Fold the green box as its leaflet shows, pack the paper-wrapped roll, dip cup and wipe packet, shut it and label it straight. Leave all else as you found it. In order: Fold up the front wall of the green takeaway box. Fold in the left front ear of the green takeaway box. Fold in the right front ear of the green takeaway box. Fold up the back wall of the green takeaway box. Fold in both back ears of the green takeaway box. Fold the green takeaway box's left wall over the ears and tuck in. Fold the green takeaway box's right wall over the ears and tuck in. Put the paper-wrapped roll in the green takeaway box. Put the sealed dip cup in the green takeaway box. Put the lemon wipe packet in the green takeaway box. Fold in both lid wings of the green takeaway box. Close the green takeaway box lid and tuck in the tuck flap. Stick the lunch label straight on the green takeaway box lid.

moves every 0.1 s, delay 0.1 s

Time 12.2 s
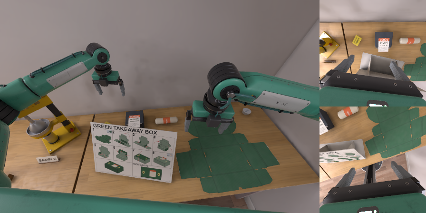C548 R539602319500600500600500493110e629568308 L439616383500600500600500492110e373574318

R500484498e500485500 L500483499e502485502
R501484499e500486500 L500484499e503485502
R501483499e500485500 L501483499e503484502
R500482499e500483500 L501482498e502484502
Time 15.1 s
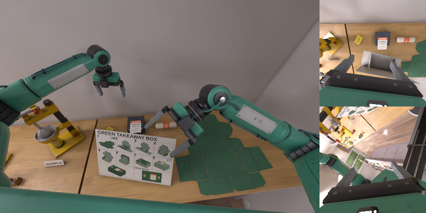C548 R496592304421545459561555443110e621605298 L439618383500600500600500492110e374574318

R489463524469518527500e488541469
R499466533467519526500e487541466
R509472542466520526500e486540463
R518481549466521526500e486537460
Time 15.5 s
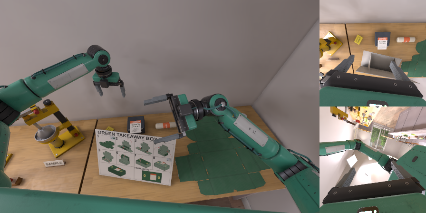C548 R491576314404493473522537410110e616622286 L439618383500600500600500492110e374574318

R528492555465521525500
R537505557464521524500
R545518556464522523500
R551531554464522522500
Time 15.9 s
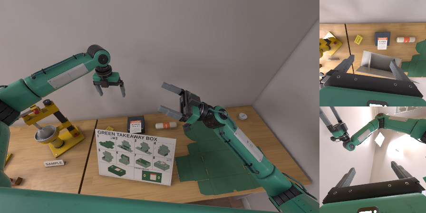C548 R503572338412456517488487402110e611637268 L439618383500600500600500492110e374574318

R556544549464522520500
R559555541465521519500
R561565531466521519500
R560571520467521517500
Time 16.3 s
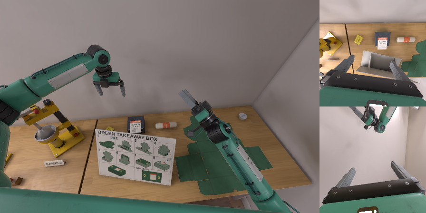C548 R526590360440456566473434430110e605645247 L439618384500600500600500492110e374574318

R557573510469519515500
R555575501470519514500e488503460
R551573492473518513500e486503462
R545570485475516512500e488501465
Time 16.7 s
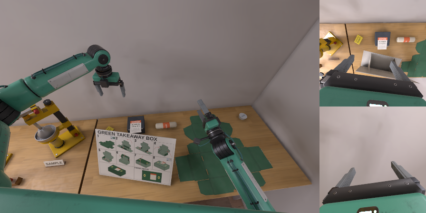C548 R551622366471484594479405477110e600648228 L439618384500600500600500492110e374574318

R540563480478514510500e490499470
R535556477480513508500
R530549476483512507500
R525541477486510506500
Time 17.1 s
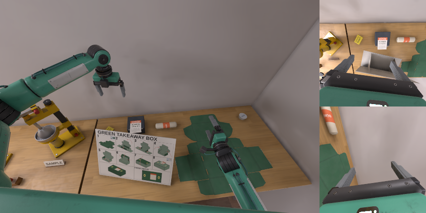C548 R568651358492514599494401514110e596647213 L439618384500600500600500492110e374574318

R518532480489507505500
R514523484491506503500
R509515489494504502500
R504506494497502501500
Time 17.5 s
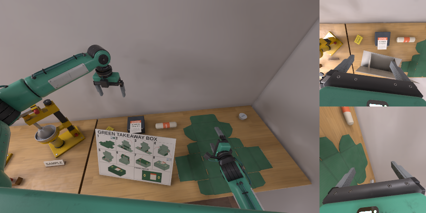C548 R577666350502532595504405532110e594646206 L439618384500600500600500492110e374574318

hold
hold
hold
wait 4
B500498500
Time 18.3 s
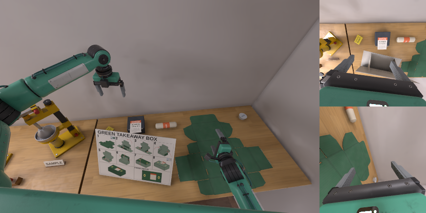C548 R578668348503534594505406534110e594646205 L439618384500600500600500492110e374574318

R501499498 B498493502
R501499498 B495485505
B493475507
B491466509
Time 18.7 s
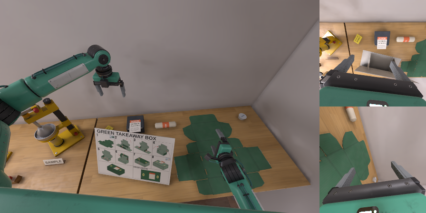C548 R579668348503534594505406534110e595646204 L440619384501600500600499492110e374574318

B488459511
B486453513
B486447514
B484441516
